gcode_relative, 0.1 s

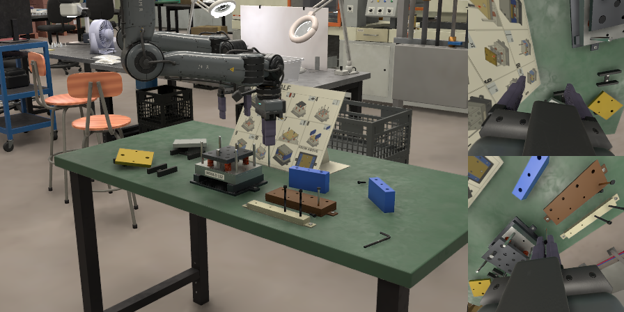R 363 -141 166, 0 0 -100, 19 -98 0, 8. L 300 200 170, 0 0 -100, -94 -34 1, 80. Base. Camera 116 -1790 622, 9 95 -29, 100 -9 -2

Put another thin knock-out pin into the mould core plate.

T1 G91 G1 X-11.4 Y17.7 Z8.0 A0.2 B0.1 C3.7 S0.0
